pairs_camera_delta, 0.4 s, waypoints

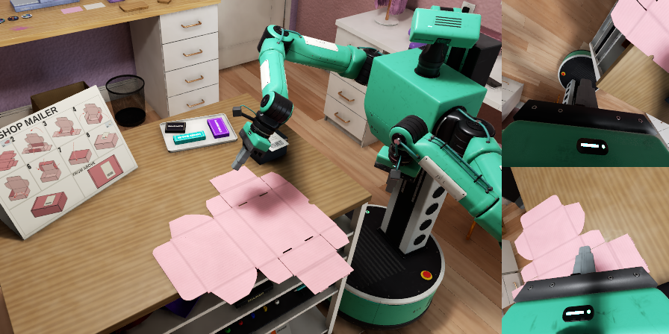R -42 -5 1323, -55 77 32, -31 -54 78, 0. L 395 58 1277, 1 69 72, -83 -40 39, 0. Base. Camera 1864, 3 -77 -64

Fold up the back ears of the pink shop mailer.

R: position x=+86 y=+44 z=+16 rotation rx=+0.7 ry=-10.1 rz=-0.9 grip=+73 | L: position x=-60 y=+56 z=-50 rotation rx=+7.8 ry=-7.3 rz=-7.1 | base forward=+0 left=+0 turn_left=+0.0
